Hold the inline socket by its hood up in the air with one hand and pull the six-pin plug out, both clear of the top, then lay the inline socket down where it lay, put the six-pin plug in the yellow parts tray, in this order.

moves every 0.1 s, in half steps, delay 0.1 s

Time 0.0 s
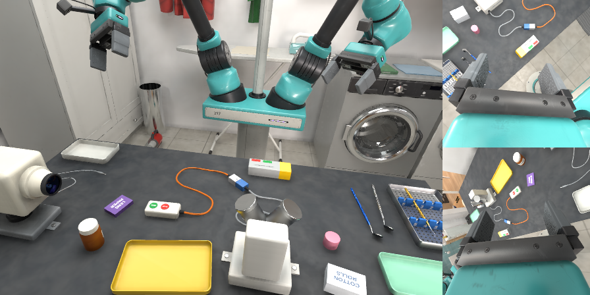C533 R433541413507574433423547544094 L582554416439568460449505586094

hold
R504502501499498502500 L497502498500502500500
R511506498499496504500 L491508496501506498500
R524512497502490508500 L480516494502512497500
R539520495501484513500 L466524489502520494500
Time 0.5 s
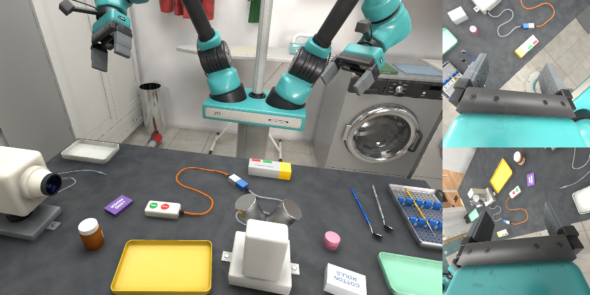C533 R434542413507574433421545542094 L580555416438569462452505588094

R552526494498478518500 L457532486503528492500
R559532494498474521460 L449540483503532492460
R565534493498472521460 L446542481503534492460
R565536493497470519460 L444544479504536493460
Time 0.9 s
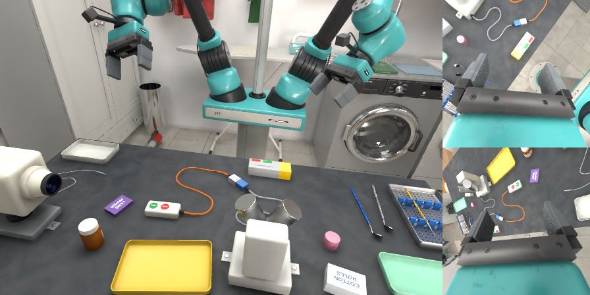C533 R446548412508575434410533527087 L570562412436573478472505596089

R568538492497468519463 L444546479504536493460
R568538492495468518500 L443548481502536494465
R568538492494468516500 L446548481502536494500
R567540494496468514500 L444550479502534494500
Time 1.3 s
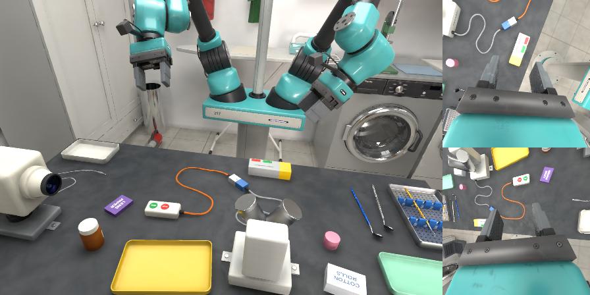C533 R461557410513574434402520504051 L558572408436577497500503600053

R569542493496466514500 L444552479501536496500
R571542494494464513500 L444552479502536497500
R571546494493464510500 L444552479502536497500
R569546493494466508500 L442556478501536496500
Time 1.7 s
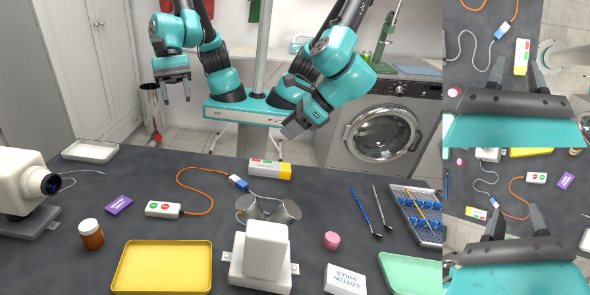C533 R476566409522573436403509477045 L546584403441579516527501596040

R571548494496464507500 L445560478499536497500
R570548496495464504500 L445560478501536498500
R570550496496464502500 L445562478501536498500
R571552494494462501500 L445566478498536499500
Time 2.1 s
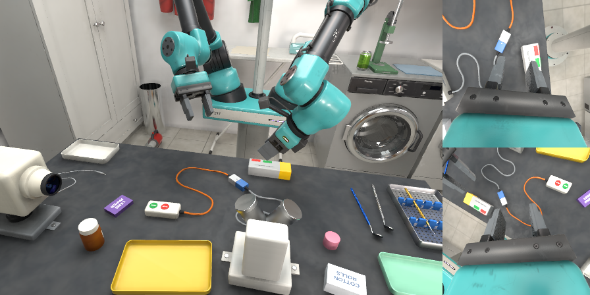C533 R491576407534573441412503452045 L533596398450580532553500585040

R563550496496466499500 L448562480498534499500
R553542497496470499500 L456554483500528500500
R538532497498478499500 L467542488500520500500
R523520498498486499500 L481528492500512500500
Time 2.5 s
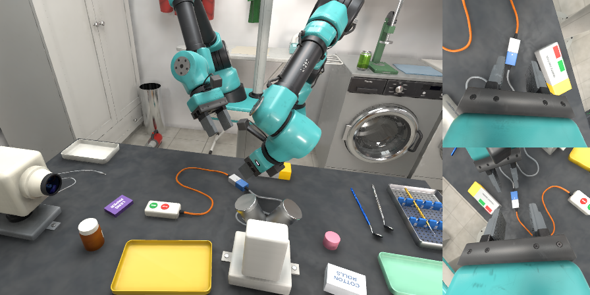C533 R505586406548571449427500432045 L523609393459581542571499570040

R510510499 L489514495499506502500
R506504499498498499500 L495506497
L497502501500502500500
hold
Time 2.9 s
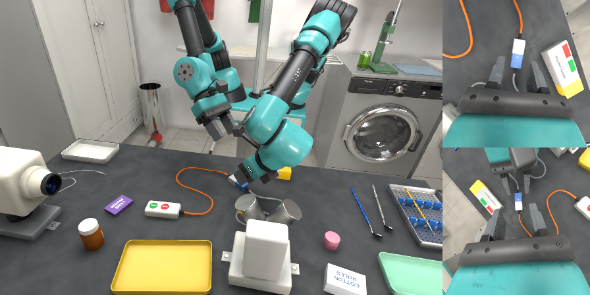C533 R507588406550571450430500429045 L521612392461581544575500567040

L500500500
R500500500
hold
L499504502
L497508505
L495516511
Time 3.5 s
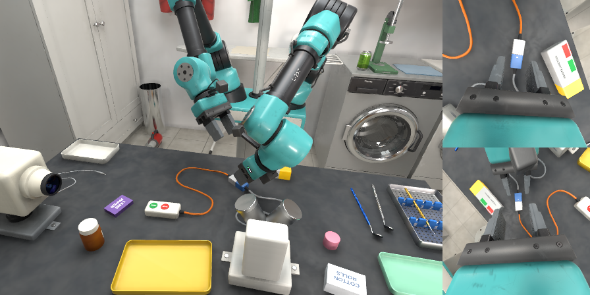C533 R507588406550571450430500429045 L521613393461581544575500566040

L493526514
L494532513
L497532508
L499524504
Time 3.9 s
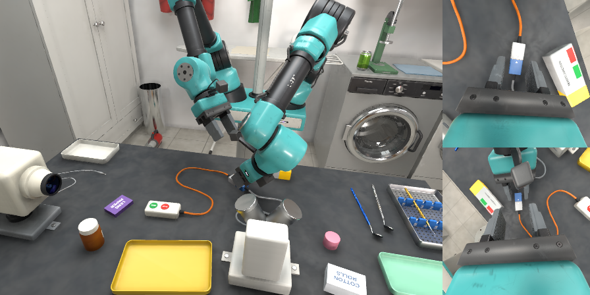C533 R507588406550571450430500429045 L519618395461581544575500566040

L499516502
L500508500
hold
L501500498500500500460
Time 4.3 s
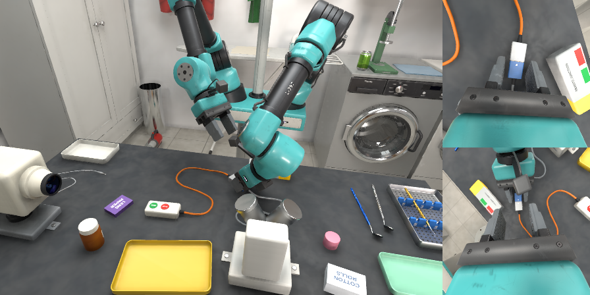C533 R507588406550571450430500429045 L519622396461581544575500566040

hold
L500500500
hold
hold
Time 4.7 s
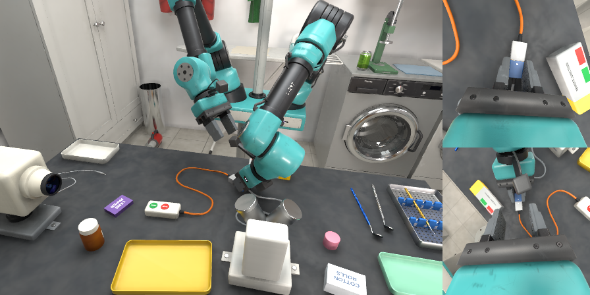C533 R507588406550571450430500429045 L519622396461581544575500566025

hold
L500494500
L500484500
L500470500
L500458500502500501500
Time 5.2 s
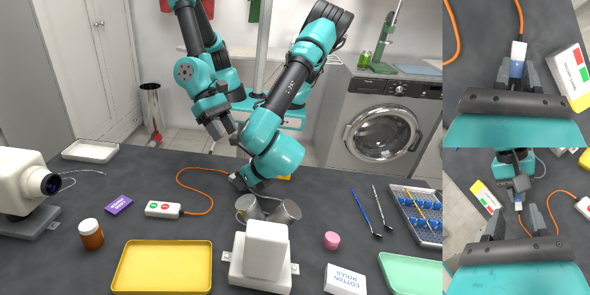C533 R507588406550571450430500429045 L519620396461581544575500566025

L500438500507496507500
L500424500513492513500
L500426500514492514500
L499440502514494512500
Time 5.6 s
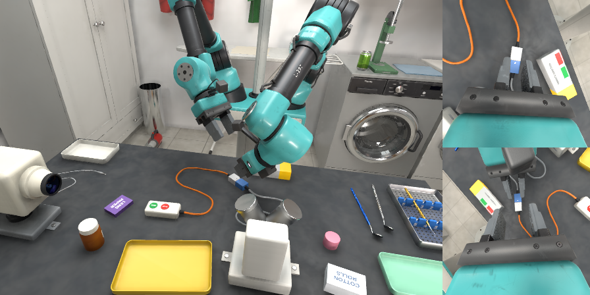C533 R507588406550571450430500429045 L519607396456577547573500568018

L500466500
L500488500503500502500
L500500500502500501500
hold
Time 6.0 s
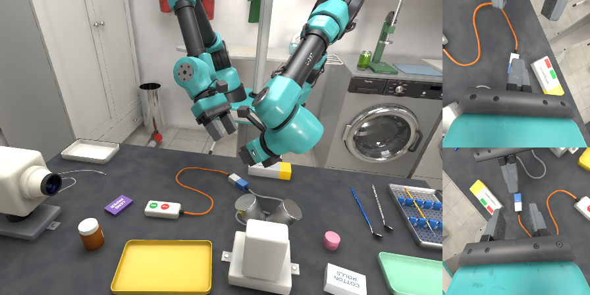C533 R507588406550571450430500429045 L519599396451571550571500570000

L500500500500500500540
L500504500498502499500
L501512498497502498500
L502526497494502494500
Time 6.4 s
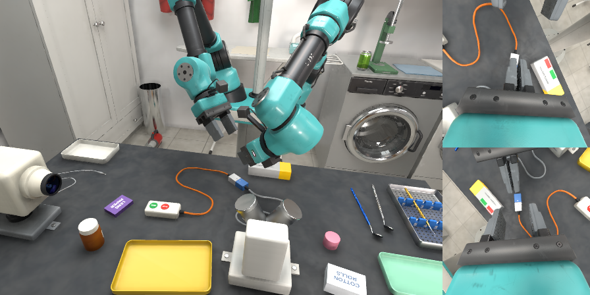C533 R507588406550571450430500429045 L519599396451571550571500570008

L505538496489504491500
L504542498489506491500
L503542495489504491500
L503532495491502492500
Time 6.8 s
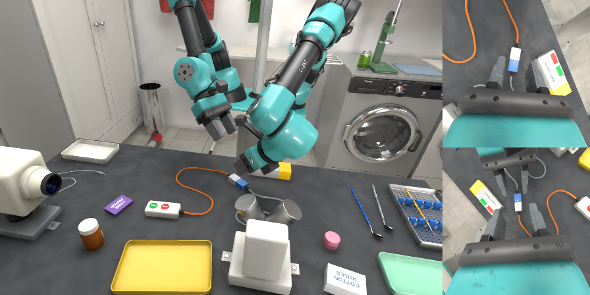C533 R507588406550571450430500429045 L520607395457577547573500568040

L501516498493502496500
L500508500
L500506500
hold
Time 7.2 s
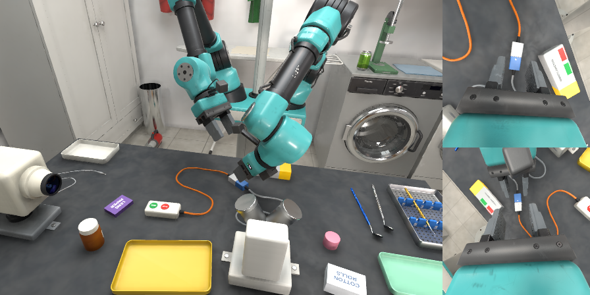C533 R507588406550571450430500429045 L520611395460581544574500567040

hold
hold
L499506502
L498512503
L496524507
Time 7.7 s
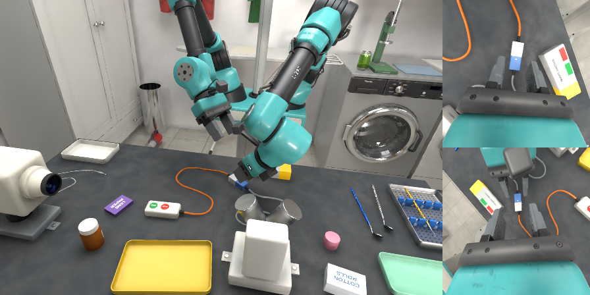C533 R507588406550571450430500429045 L520612395460581544574501567040

L493532510
L494534508
L498530503
L500522500
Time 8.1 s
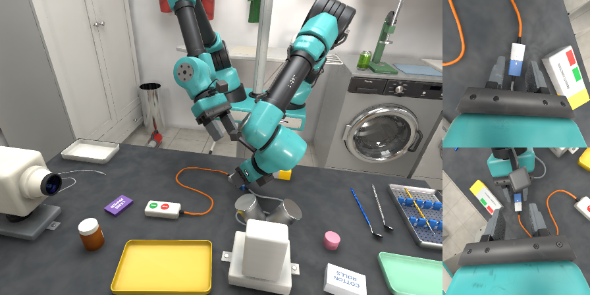C533 R507588406550571450430500429045 L519618396460581544574501567040

L500514500
L500506500
hold
L500500500500500500460
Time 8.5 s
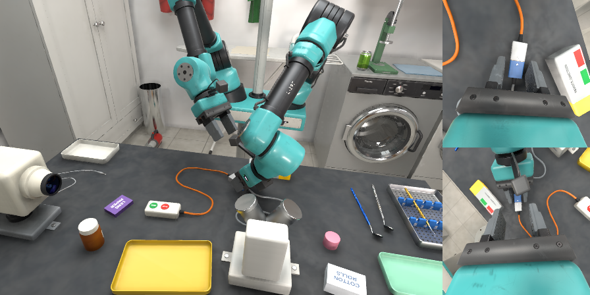C533 R507588406550571450430500429045 L519622396460581544574500567040

hold
hold
hold
hold
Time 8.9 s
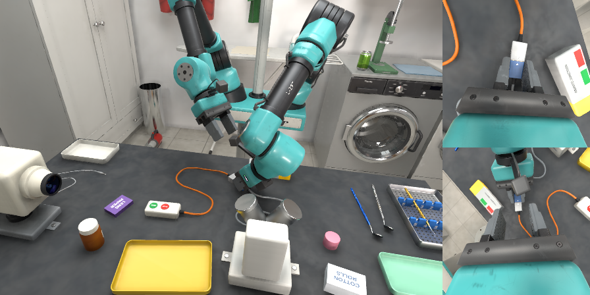C533 R507588406550571450430500429045 L519622396460581544574500567025

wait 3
L500494500
L500484500
L500472500
L500458500502500501500
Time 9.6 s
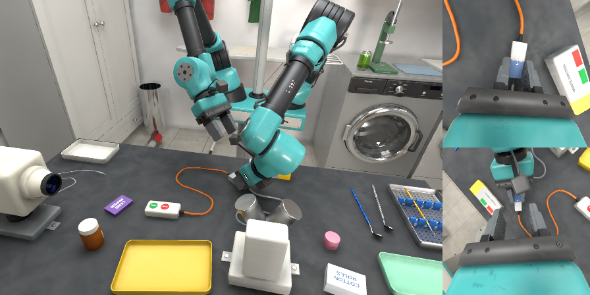C533 R507588406550571450430500429045 L519620396460581544574501567024

L500436500508496506500
L500424500514492512500
L500428500514492514500
L500438500513494513500
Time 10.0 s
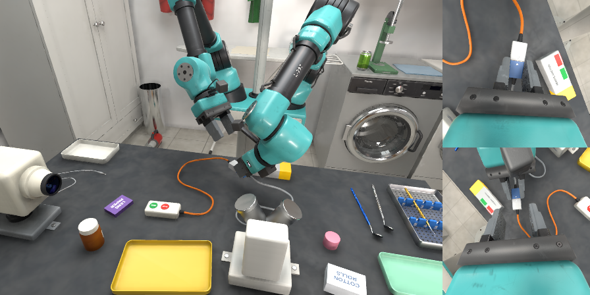C533 R507588406550571450430500429045 L519608396455577546572500569024

L500462500509496508500
L501478498507498504500
L500490500
L500494500
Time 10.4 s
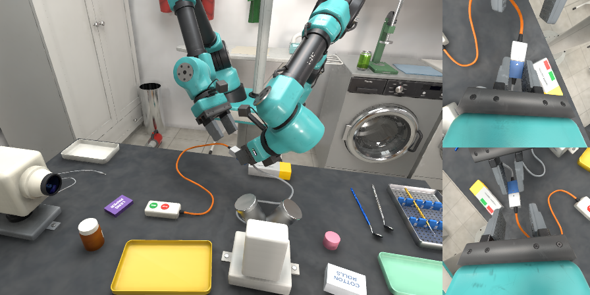C533 R507588406550571450430500429045 L519598396449570550570500571024

hold
hold
hold
R504504498
R509510494
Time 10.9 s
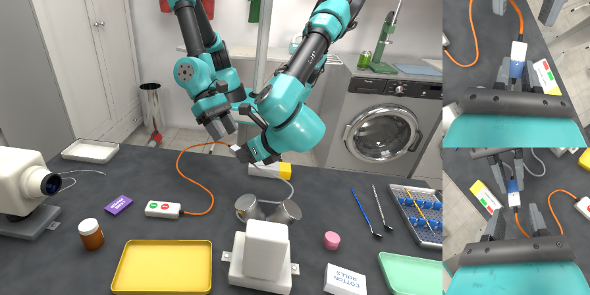C533 R507588406550571450430500429045 L519597396449569550570500571024

R516516487
R521522483502502501500
R521524483
R518520483
